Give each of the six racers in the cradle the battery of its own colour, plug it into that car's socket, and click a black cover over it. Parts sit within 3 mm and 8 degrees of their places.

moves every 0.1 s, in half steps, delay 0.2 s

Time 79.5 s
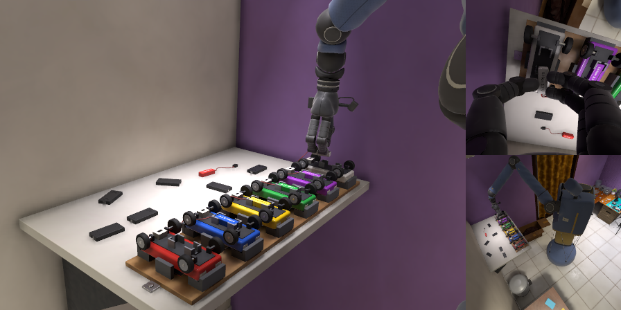C519 R568590524500600501447500415010t500482659i515515661m485515660e613431445

R515508492501516498500
hold
R499496498
hold
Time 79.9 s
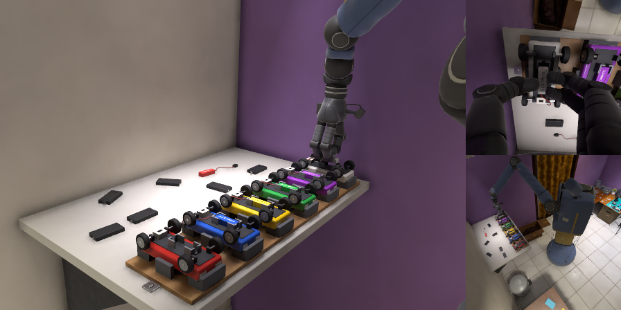C519 R571592523500600501440501420010t500482659i515515661m485515660e616432445

hold
hold
hold
hold
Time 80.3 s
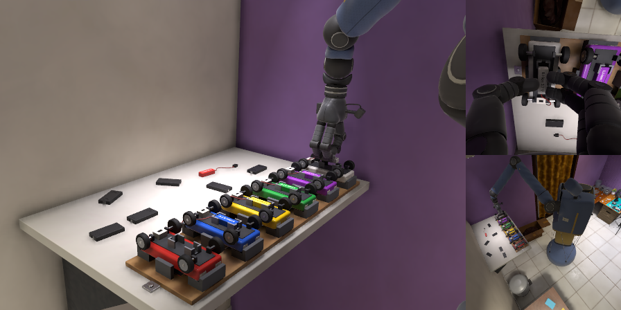C519 R571592523500600501440501420010t500482659i515515661m485515660e616432445

R501500498500502500500
R501504498500504500500m500495497
R500506500
R500506500
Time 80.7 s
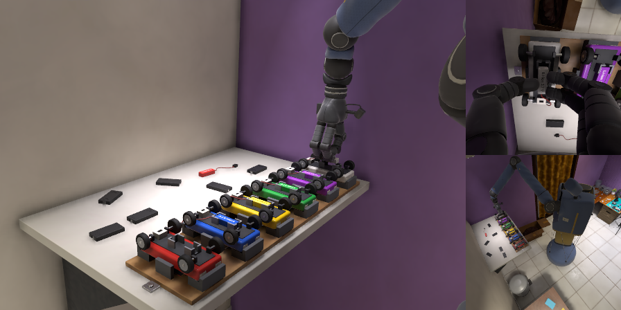C519 R571592523500600501439501421010t500482659i515514661m485515660e616433446

R499506498
R499506498
R501496498
hold
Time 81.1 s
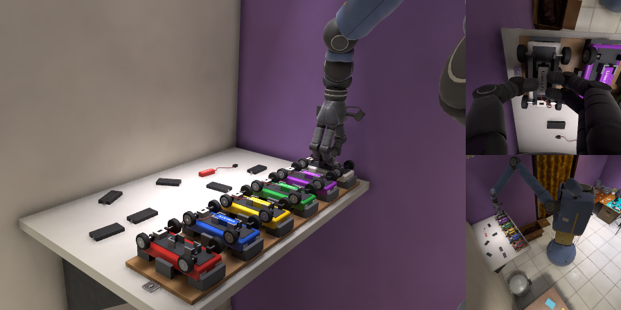C519 R571594523500600501438501421009t500481659i515511659m485515659e616434446

R499494498
hold
hold
hold
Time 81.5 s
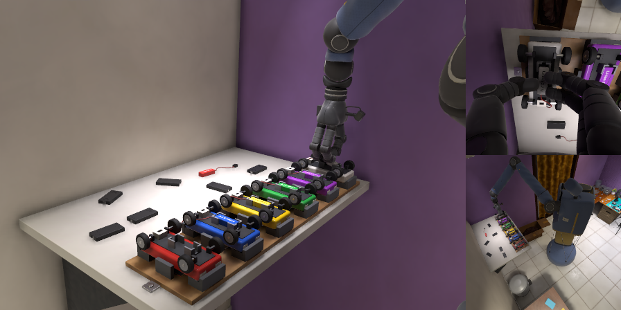C519 R571593523500600501438501421008t500482659i515510658m485515659e616434446

R498492499498500501500
R496488499
R498490499
hold
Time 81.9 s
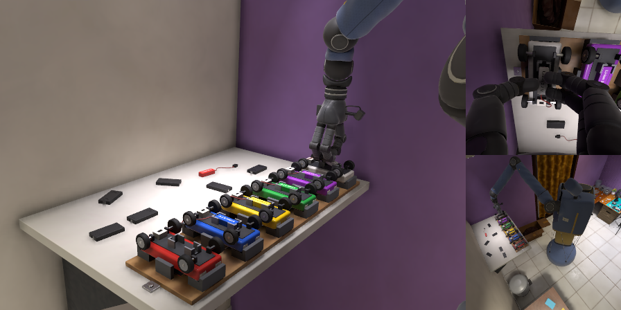C519 R571592523500600500438500421008t500482659i515510658m485515659e616433446

hold
hold
R498498499500498500500
R498500499500494500500
R498502499500494500500
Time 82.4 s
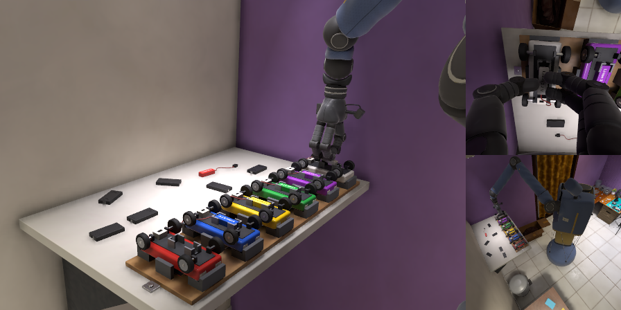C519 R571592523500600500439500421008t500482659i515510658m485515659e616433446

R499504498500496500500
R499506498
R501506498
R499496498
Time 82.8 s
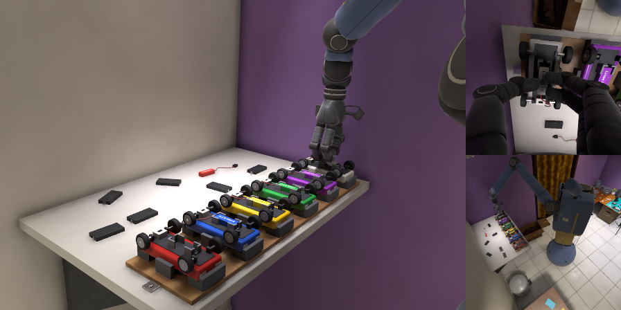C519 R571594523500600499441499419008t500482659i515510658m485515659e615434447

hold
hold
hold
R501496498
